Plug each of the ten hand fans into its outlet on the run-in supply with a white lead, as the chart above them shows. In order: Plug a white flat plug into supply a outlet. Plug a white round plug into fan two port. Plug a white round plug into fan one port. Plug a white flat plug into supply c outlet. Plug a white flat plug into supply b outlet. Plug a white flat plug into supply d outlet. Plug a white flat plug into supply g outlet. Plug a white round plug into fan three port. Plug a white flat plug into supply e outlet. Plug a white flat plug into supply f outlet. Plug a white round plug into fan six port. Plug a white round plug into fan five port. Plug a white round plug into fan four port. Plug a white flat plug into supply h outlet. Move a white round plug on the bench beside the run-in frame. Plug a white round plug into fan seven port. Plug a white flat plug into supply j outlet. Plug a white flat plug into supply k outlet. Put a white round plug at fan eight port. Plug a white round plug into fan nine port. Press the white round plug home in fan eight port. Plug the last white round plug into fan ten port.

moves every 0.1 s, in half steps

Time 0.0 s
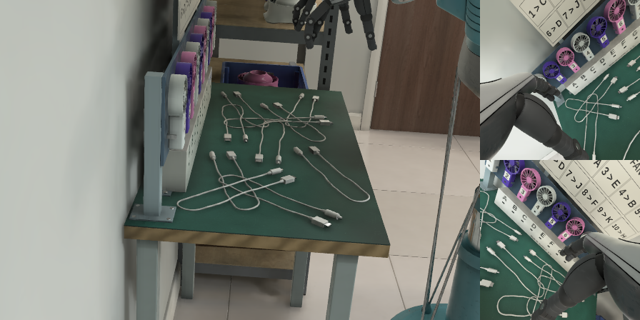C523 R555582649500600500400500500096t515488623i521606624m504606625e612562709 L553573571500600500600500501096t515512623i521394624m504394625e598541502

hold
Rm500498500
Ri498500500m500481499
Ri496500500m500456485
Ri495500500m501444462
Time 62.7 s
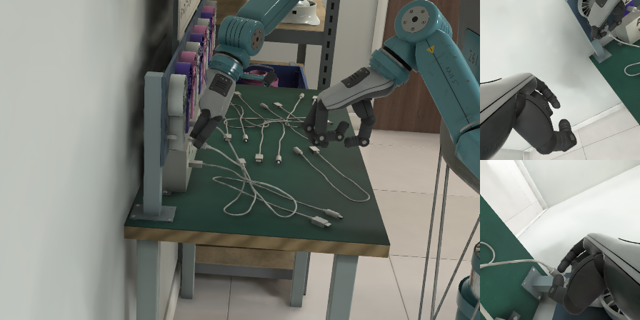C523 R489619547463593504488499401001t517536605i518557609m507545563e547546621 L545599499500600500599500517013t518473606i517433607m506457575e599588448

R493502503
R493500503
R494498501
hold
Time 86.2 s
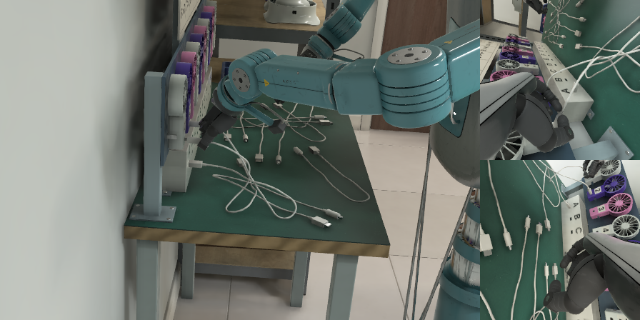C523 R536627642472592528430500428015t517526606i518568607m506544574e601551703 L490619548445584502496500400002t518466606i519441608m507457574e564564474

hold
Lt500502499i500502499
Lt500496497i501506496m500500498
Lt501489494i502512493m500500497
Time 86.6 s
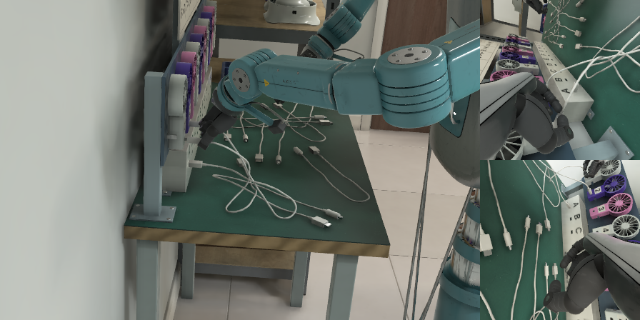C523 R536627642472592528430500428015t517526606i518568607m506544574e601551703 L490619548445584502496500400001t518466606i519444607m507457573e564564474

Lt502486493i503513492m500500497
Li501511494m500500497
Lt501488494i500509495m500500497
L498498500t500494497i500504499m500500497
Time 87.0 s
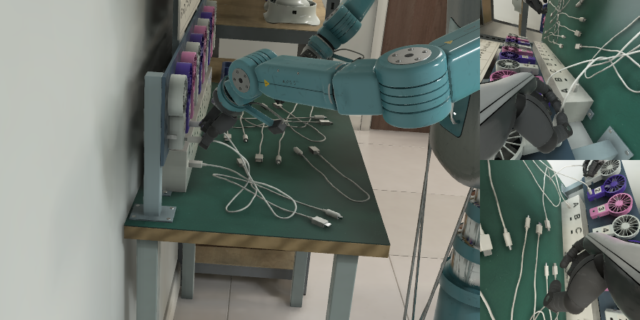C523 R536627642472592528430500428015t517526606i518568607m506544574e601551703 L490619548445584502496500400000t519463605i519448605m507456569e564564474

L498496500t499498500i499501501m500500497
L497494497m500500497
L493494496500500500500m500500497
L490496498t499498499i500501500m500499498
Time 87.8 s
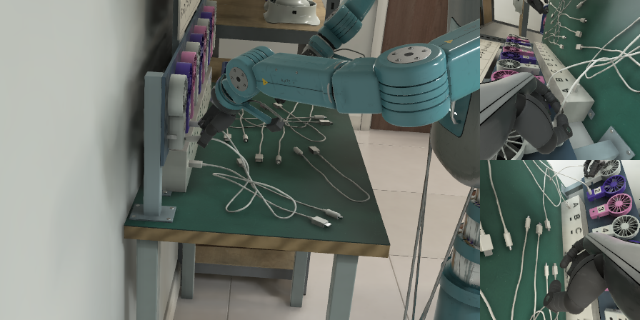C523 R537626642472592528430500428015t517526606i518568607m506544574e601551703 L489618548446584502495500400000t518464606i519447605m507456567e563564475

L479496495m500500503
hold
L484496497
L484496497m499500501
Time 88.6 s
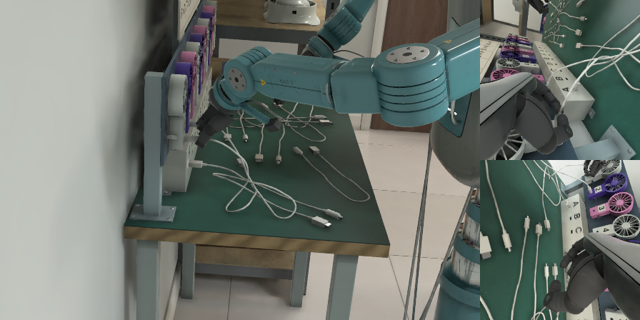C523 R536627641472591529428500430015t517526606i518568607m506544574e599551702 L489619548446584502495500400000t518465606i519447605m506456571e563564476

R466520451505520503500 L493496496t499509500i498485502m500500502
R455526435507526506500 L498496498t499508500i497485503m500500502
R447528423507530506500 L510492500i498489501m500500502e502488492
R448528421507534506500 L522486501t500502500i500497500e505484485
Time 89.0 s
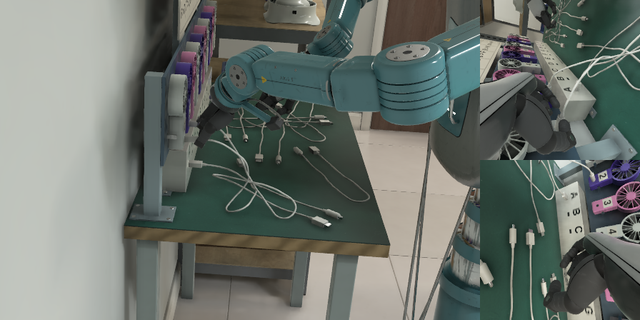C523 R526633627476589538416501446015t517526606i518568607m506544574e582560689 L490617548445584502496500400015t517474606i517431608m506456574e563563475

R448526419509534506500 L533478499500498498500e509482477
R448528419509532506500 L540478503500496498500i500501500
R448528421509532506500e439540376 L541476511499488496500
R453528426509530504500 L540478521500480492500
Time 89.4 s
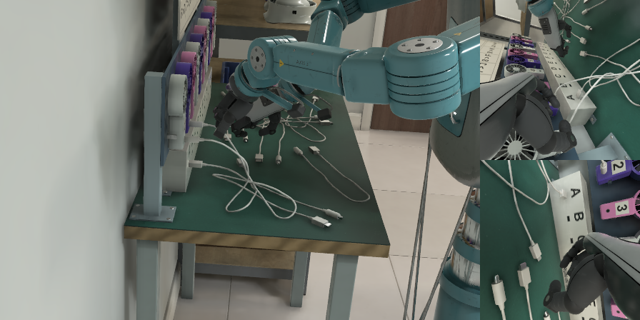C523 R515639610483586549405500468015t517526606i518568607m506544574e567569664 L498612549447585498502499400015t517474606i517431608m506456574e565560470

R463520443507522504500 L536478532500472490500
R476514462506516501500 L533478536502468490500
R487506483 L532478540502466490500
L533480538503466488500
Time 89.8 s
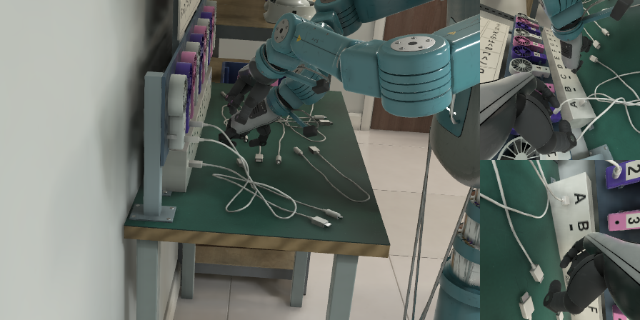C523 R511641604488584553403500478015t517526606i518568607m506544574e563574649 L505608556455588488525500403015t517474606i517432608m506456574e563560473

R500500500 L531480537505468489500
L529482535504470491500
L525484526504474493500
L517488518501482496500
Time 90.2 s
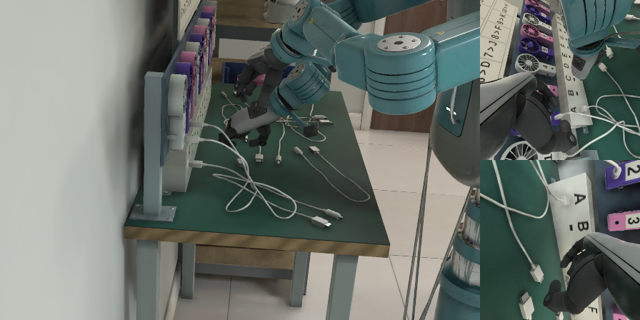C523 R511641604488584553403500477015t517526606i518568607m506544574e563574649 L511604562464591482544500410015t517474606i517432608m506456574e560562479

L508496510500492498500
hold
L500500500
hold
R500502500500502500500
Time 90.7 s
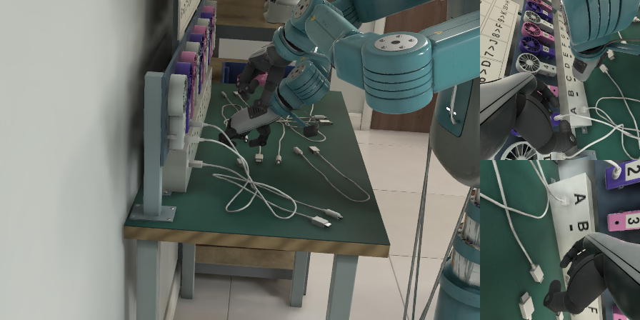C523 R511641604488584553403500477015t517526606i518568607m506544574e563574649 L512604563464592482546500411015t517474606i517432608m506456574e559562481

R500510500500508500500
R500520498500516500500
R498530498500524500500
R499536496498528502500
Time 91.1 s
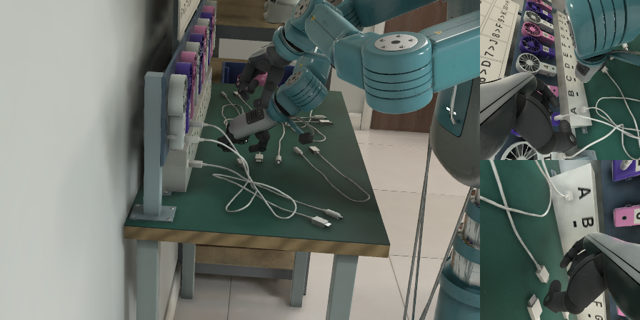C523 R511645603494584554401500488015t517526606i518568607m506544574e563577644 L512604563464592481546500411015t517474606i517432608m506456574e559562481

R502536498500520502500
R502530498500510500500
R500520500500502500500
R500512500500496500500
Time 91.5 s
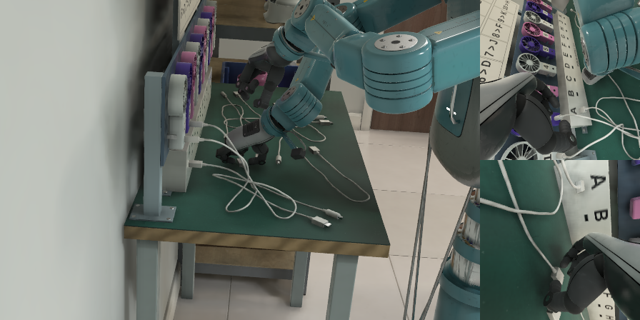C523 R512651603499584554400500498015t517526606i518568607m506544574e565581639 L512604563464592481546500411015t517474606i517432608m506456574e559562481

R500506500500484500500
R500504500500474500500e496488526
R500504500500474500500
R500504500500478500500
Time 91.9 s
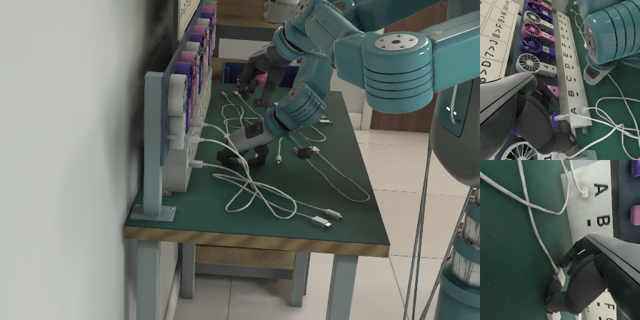C523 R511652603491584554401500483014t517526606i517568607m506544574e565579643 L512604563464592482546500411015t517474606i517432608m506456574e559562481

hold
Ri499501501
R502504500500498498500
Rt500504501i500496501
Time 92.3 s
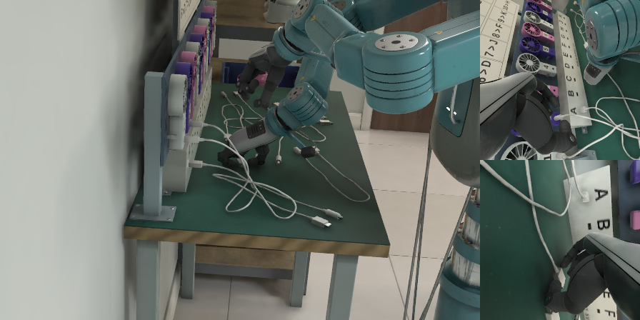C523 R511652603488584553402499478014t517526606i517568607m506544574e565579645 L512604563464592482546500411015t517474606i517432608m506456574e559562481

L500500500
Rt501504500i501495500
Rt501503500i501495500
Ri501495500
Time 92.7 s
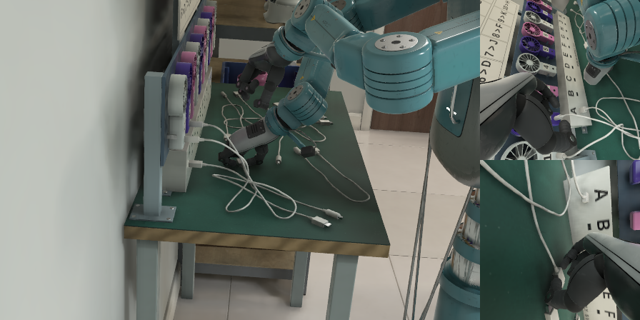C523 R511652603488584553403500478009t517530607i518564608m506544574e565579645 L512604563464592482546500411015t517474606i517432608m506456574e559562481

Rt500502500i500495500
Rt500502500i500495500
Rt500499500i500499500
Rt501507496i501493496m500500498
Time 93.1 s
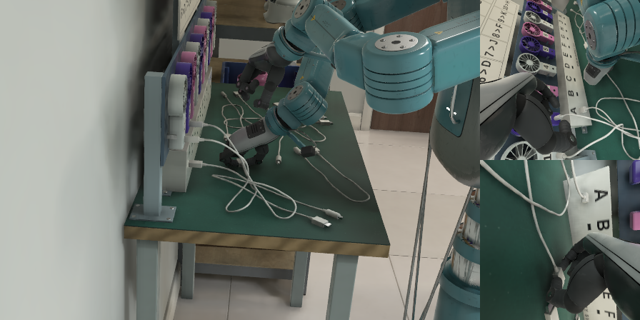C523 R511652603488584553403500478006t517531607i518561608m506544574e565579645 L512604563464592482546500411015t517474606i517432608m506456574e559562481

Rt502515491i503485491m500500497
R502504500500500500500t503521488i504481488m500500497
R502504500m500500497
R502500498t503522488i503479487m500500497
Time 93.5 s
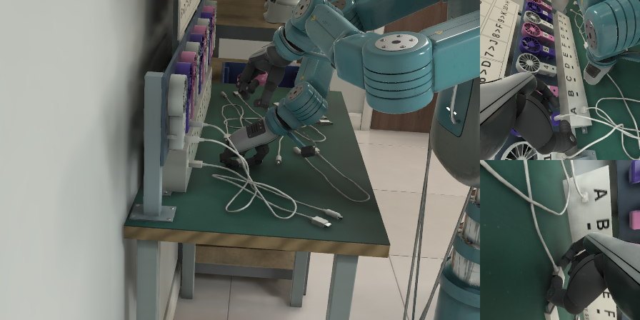C523 R511652603487584553402499478004t518532606i520560607m506544571e565579645 L512604563464592482546500411015t517474606i517432608m506456574e559562481

R502488500t503522487m500500497
R500476502500498500500t503520488i504480488m500500497
R498468500500494500500t502517490i504484490m500500497
R496470499500484498500t501513493i503487493m500500497
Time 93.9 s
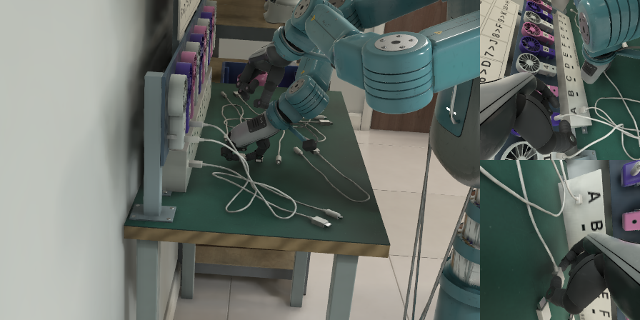C523 R511647603486584552403499476004t518532607i518560608m507544567e564577647 L512604563464592482546500411015t517474606i517432608m506456574e559562481

R494478501500474500500t500510494i502490494m500500497
R492486500500466500500m500500497
R492488500500462500500m500501498e498474536
R492488500500462500500e500472537
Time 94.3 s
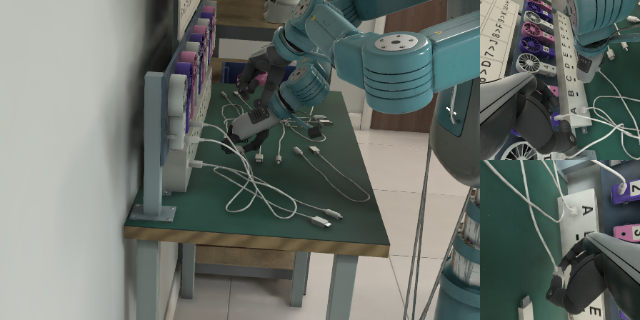C523 R509644603475584548411500454005t518532607i518560608m507544563e564572654 L512604563464592482546500411015t517474606i517432608m506456574e559562481

R489488502500464500500e502474535
R489488502500464500500e503476533
R491488502500462500500e505474534
R490486500498462500500
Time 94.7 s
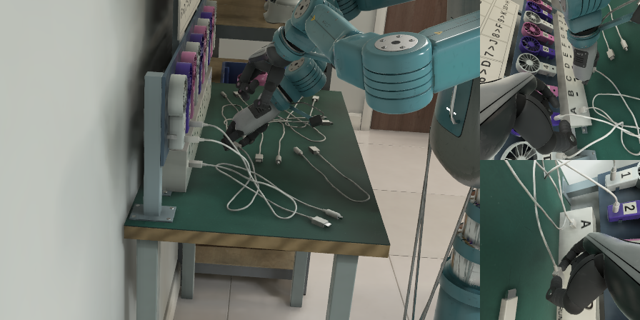C523 R507641602462584540427500431005t518532607i518560608m507545563e564567662 L512604563464592482546500411015t517474606i517432608m506456574e559562481

R485484501498464500500
R483480502500464498500
R481478502500464498500
R477476503500464500500t501511494i503488493
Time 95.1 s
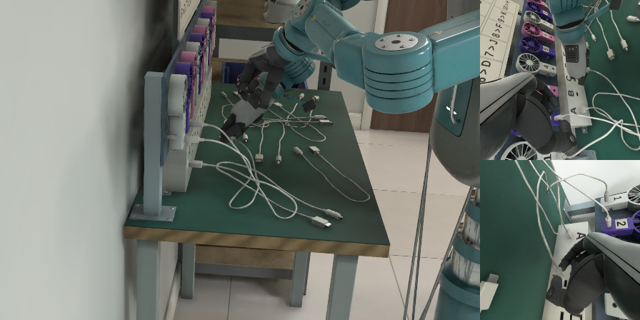C523 R503637602454584528448500414005t518532607i518560608m507545563e564560667 L512604563464592482546500411015t517474606i517432608m506456574e559562481

R475478503500464500500i502489494
R476488505498464500500t501510495
R482504506498466500500
R490522506500468500500
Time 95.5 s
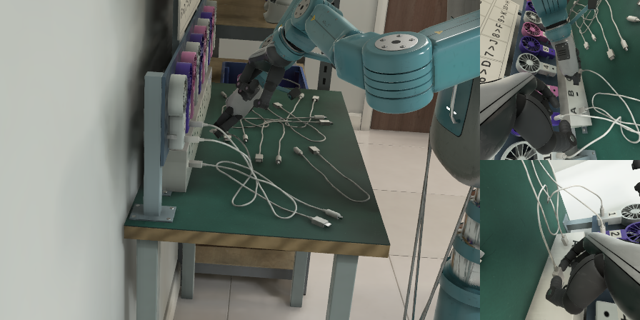C523 R498635603448584515472500404005t518532607i518560608m507545563e563553667 L512604563464592482546500411015t517474606i517432608m506456574e559562481

R497534505500468500500t500510495
R495534505500470498500
R485524505500478498500
R477512503500486500500
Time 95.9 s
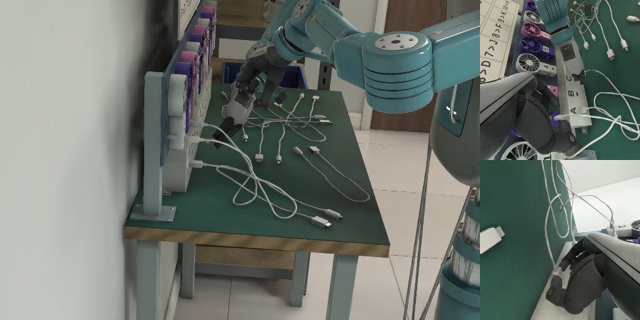C523 R496641603446584504493500400005t518532607i518560608m507545563e560551662 L512604563464592481546500411015t517474606i517432608m506456574e559562481

R477506503
R483500502
hold
hold
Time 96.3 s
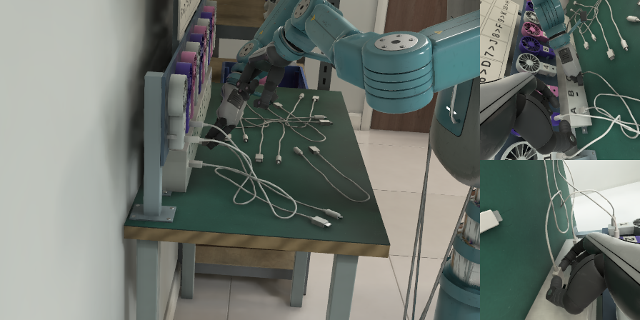C523 R492641604446584502496500400005t518532607i518560608m507545563e559551658 L512604563464592481546500411015t517474606i517432608m506456574e559562481

hold
R496500499500492500500
R494498501498486498500
R494498501498490498500
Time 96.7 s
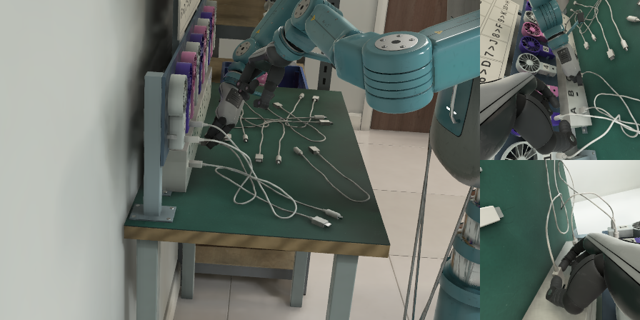C523 R492641604446584499501500400005t518532607i518560608m507545563e558550656 L512604563464592482546500411015t517474606i517432608m506456574e559562481

R496500501
R498502502
R496500501
R496500499
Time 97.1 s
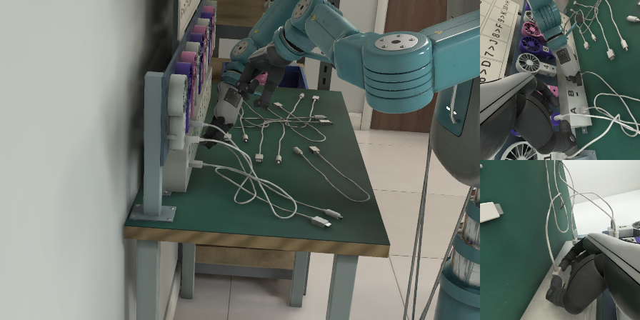C523 R491641604447585498502499400005t518532607i518560608m507545563e558550655 L512604563464592482546500411015t517474606i517432608m506456574e559562481

R494500499
R494500501
R491500502
R487498503t500512493i503487492e500508498
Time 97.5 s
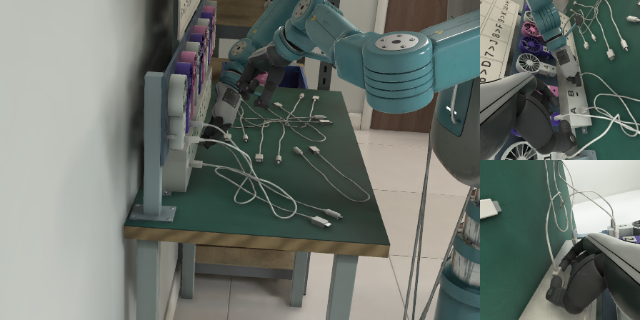C523 R490641604447585498502499400005t518532607i518560608m507545563e558551654 L512604563464592482546500411015t517474606i517432608m506456574e559562481

R485498501t500515492i503485491e499510496
R483498502t500517491i503483490e499508494
R481500502t501519489i502482488e498508491
R479500502t501521488i502480487e498508489
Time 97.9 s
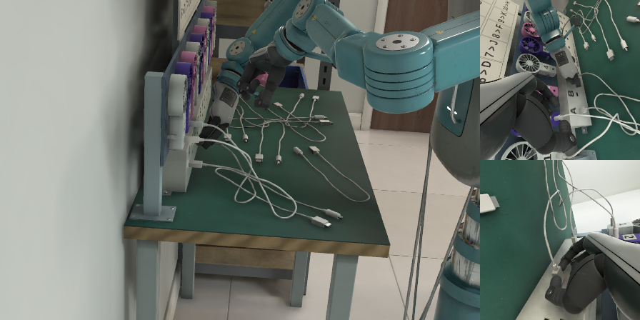C523 R489641604447585498503499400005t519532606i519560607m507545563e558552654 L512604563464592482546500411015t517474606i517432608m506456574e559562481

R477498503t501522487i504479486e498508489
Rt500522487
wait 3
R487498503t500512494i502489494
R489498504t499500500i500499500
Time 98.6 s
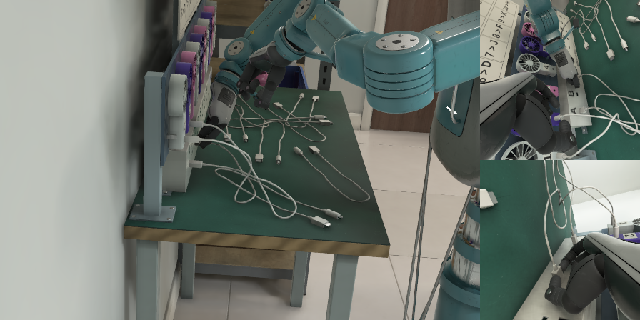C523 R488641604447585498503499400005t520532607i518560608m507545563e558553653 L512604563464592482546500411015t517474606i517432608m506456574e559562481

R493498503t500499500i500501500
R500498500t500498500i500502500
R509492498t500497500i500502500
R517484498t499497500i499503500
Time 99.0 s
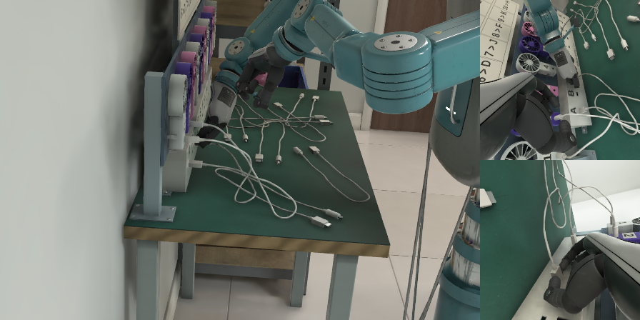C523 R488641604447585498502499400008t520530607i518561608m507545563e558552654 L512604563465592482546500411015t517474606i517432608m506456574e559562481

R529480498t498494500i499507500m500499504
R539480500500502500500t498496500i499506500m500499507
R550484507500510500500t498498500m500498507
R557490512500520500500m500500506
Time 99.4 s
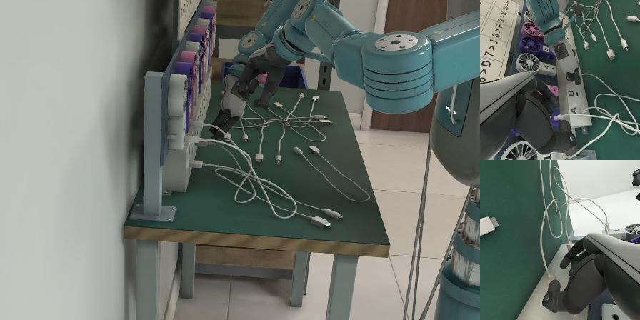C523 R496637604446584500499500400015t518525607i517568608m507543569e560547662 L512604563464592482546500411015t517474606i517432608m506456574e559562481

R562496518500530500500m500500505
R563500522500534500500
R562500524500536500500e539528556
R560498523500536500500e537528547
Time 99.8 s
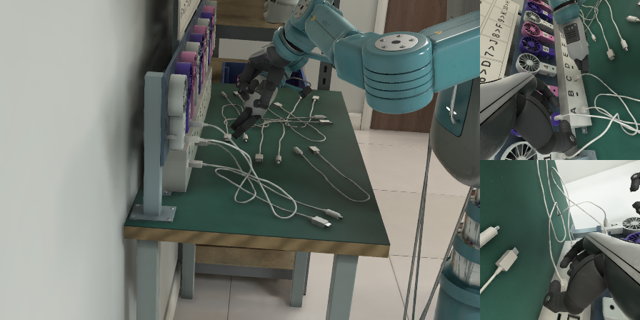C523 R509636609448584513475500403015t517525607i517568608m507543574e568551676 L512604563464592482546500411015t517474606i517432608m506456574e559562481

R559496521500536500500e535530538
R560496523500536500500e532528532
R560496525502536500500
R560498525502536500500
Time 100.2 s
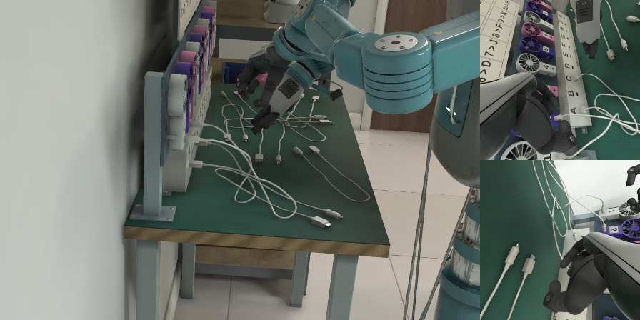C523 R522635615453584526450500413015t517526607i517568608m506543574e575557683 L512604563464592482546500411015t517474606i517432608m506456574e559562481

R560498523500538500500
R560500523500538500500
R560500523502536500500
R560502523502536500500e507526495
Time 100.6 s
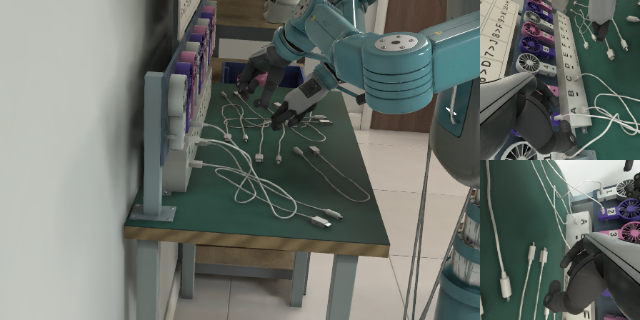C523 R535635620462584538429500430015t517526607i517568608m507543574e579563685 L512604563464592482546500411015t517474606i517432608m506456574e559562481

R560506523502536500500e506528491
R559510521502536500500e506534489
R555518520502536500500e505540485
R549524519502534500500
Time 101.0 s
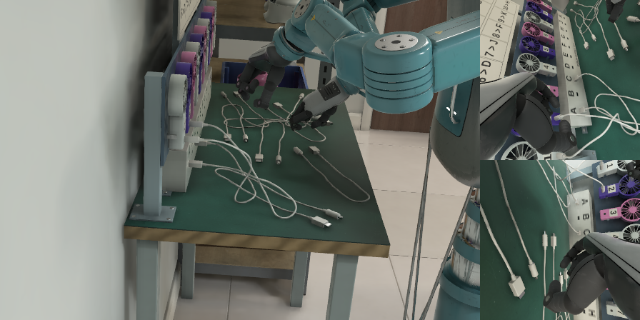C523 R548637625473584547413500451015t517526607i517568608m506543574e581570684 L512604563464592482546500411015t517474606i517432608m506456574e559562481

R534524514502526500500
R521520507500518500500
R509512504500510500500
hold
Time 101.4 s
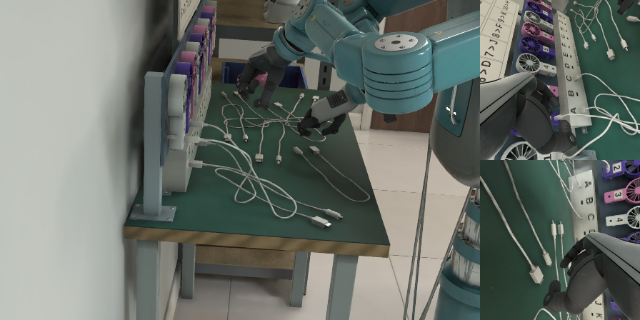C523 R554641628480584551407499464015t517526607i517568608m507543574e582576681 L512604563464592482546500411015t517474606i517432608m506456574e559562481

hold
hold
R500510500
R502522500500500498500
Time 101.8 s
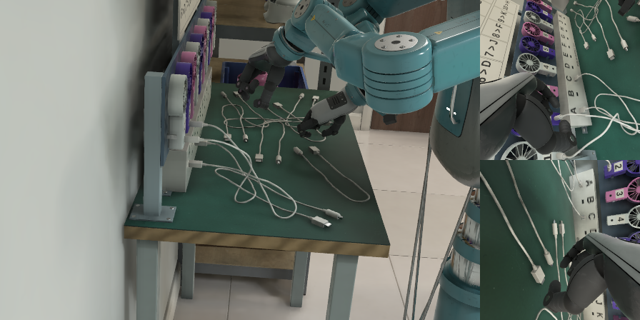C523 R554642628480584551407500464015t517526607i517568608m507543574e582576681 L512604563464592482546500411015t517474606i517432608m506456574e559562481

R504534501
R503540503
R503538503e502512492
R502528500
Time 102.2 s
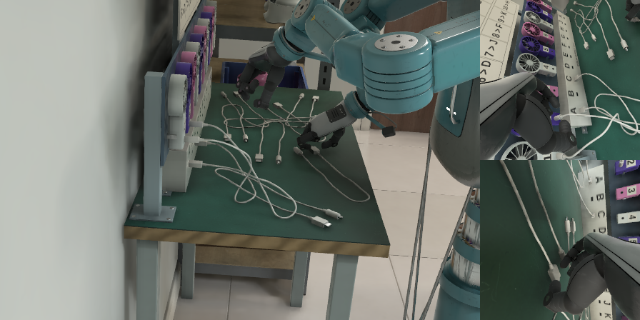C523 R555650628481584551406500465015t517526607i517568608m507543574e583579680 L512604563464592482546500411015t517474606i517432608m506456574e559562481

R502518500
R504512501
hold
hold
Rt500503500i500497500
